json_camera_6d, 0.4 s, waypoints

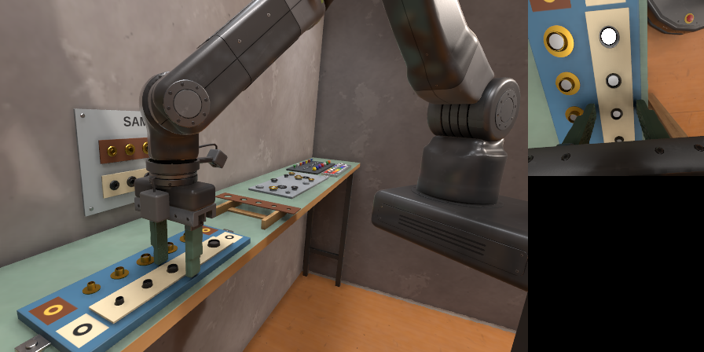R -130 125 407, -4 98 22, 88 14 -45, 53. Base. Camera 244, 5 -98 -22
{"arm": {"position": [-0.130, 0.125, 0.407], "rotation": [0.470, -0.173, 0.866, 0.882, 0.139, -0.451], "gripper": 0.053}, "base": [0.000, 0.000, 0.000]}

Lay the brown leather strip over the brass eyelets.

{"arm": {"position": [-0.110, 0.088, 0.451], "rotation": [0.567, -0.157, 0.808, 0.822, 0.158, -0.547], "gripper": 0.053}, "base": [0.000, 0.000, 0.000]}
